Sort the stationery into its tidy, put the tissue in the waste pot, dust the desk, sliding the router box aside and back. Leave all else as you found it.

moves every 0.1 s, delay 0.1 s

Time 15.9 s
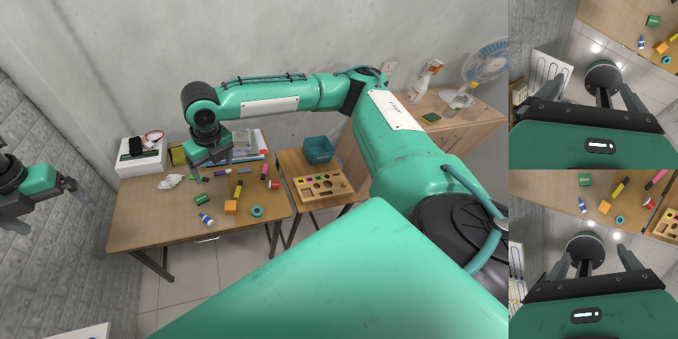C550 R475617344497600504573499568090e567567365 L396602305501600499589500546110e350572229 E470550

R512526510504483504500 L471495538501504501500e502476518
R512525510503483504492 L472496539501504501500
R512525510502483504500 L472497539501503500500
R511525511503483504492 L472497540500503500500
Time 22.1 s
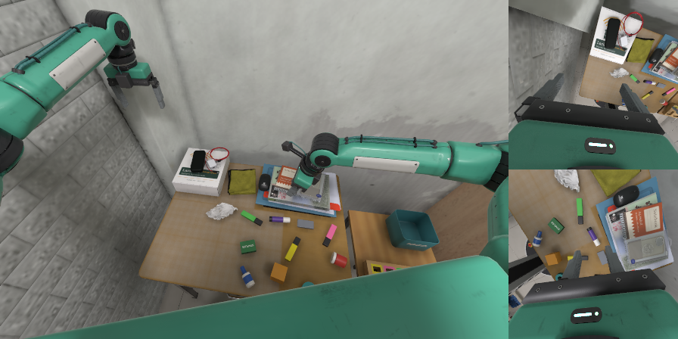C550 R536651354476596511541500591046e633577312 L413599399500600500600500495110e386559311 E491550

hold
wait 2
R500506499501498502500
R500515499502495505500
R500530499503492509500
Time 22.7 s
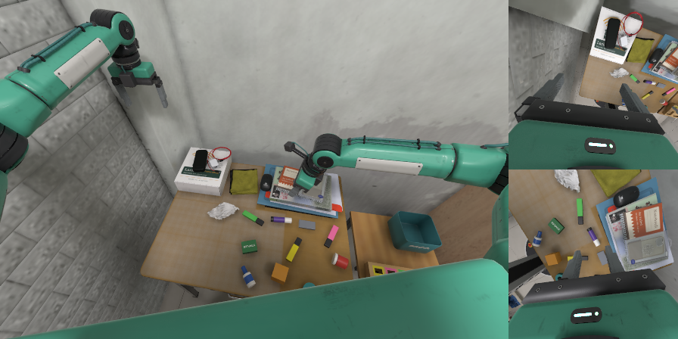C550 R536654354473596511538500592046e634579311 L414599399500600500600500495110e387559311 E492550

R500541500504490511500
R501548500504490512500
R501550500504490512500
R501551499504489513500e496520495
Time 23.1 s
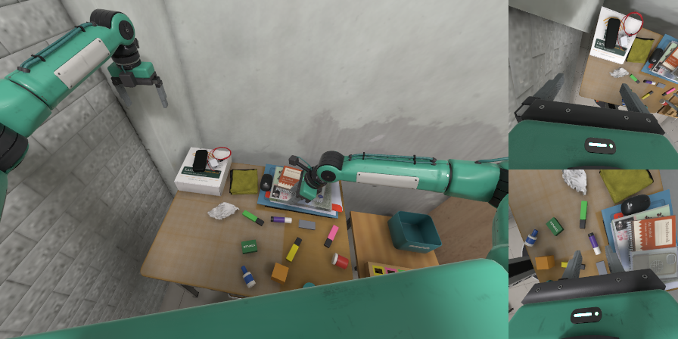C550 R536670354458590511526501597046e635587306 L414599399500600500600500495110e386559311 E492550

R502550499503489513500
R502544499503491511500
R501536499502494508500
R500526499501496505500
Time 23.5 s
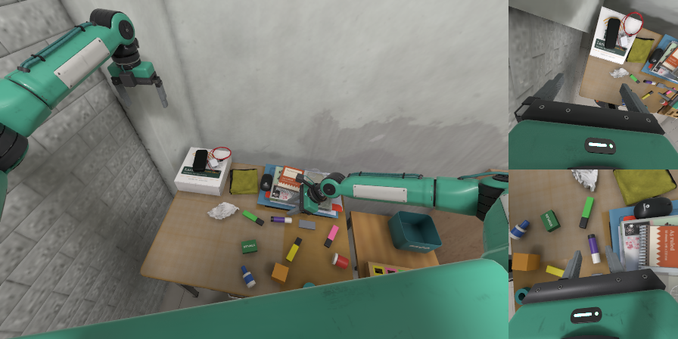C550 R537692354441581506511500599046e632596304 L414598399500600500600500495110e386558311 E492550

R499517499501498503500
R500510499501499501500
R500506499
R499503499
